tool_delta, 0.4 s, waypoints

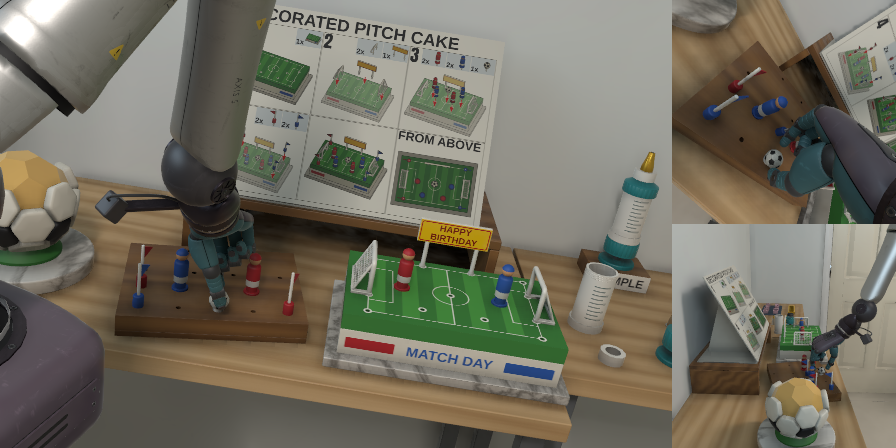R -78 480 843, 25 97 4, -15 -1 99, 18, tips 15 24 125, 15 71 125, 6 43 74, -10 41 66, -22 39 60. Camera 540, 6 40 91, 99 -15 0

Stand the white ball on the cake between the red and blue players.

R503499507500500500489t500508500i500492500m500500500r500500500l501500499
